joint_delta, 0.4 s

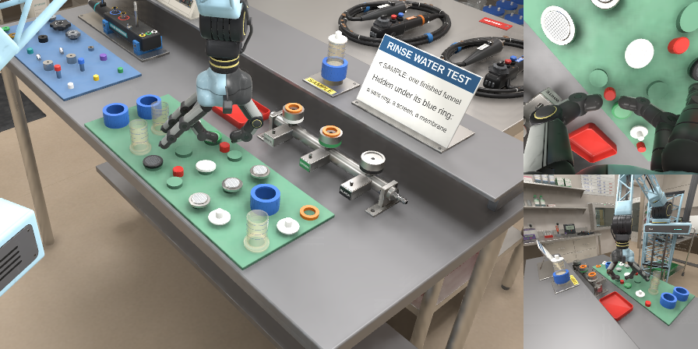R joints 23 51 22 100 -30 35 -103, 739 -82 885, 0 1 -100, -48 87 0, 24, tips 0 -25 158, 30 125 157, 0 22 160, -30 125 157. Torso joints 596. Camera -231 -595 1626, 73 32 -60, 42 -91 4

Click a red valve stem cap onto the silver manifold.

R492511491497493492507493t500505500i500499500m500495500r500500501
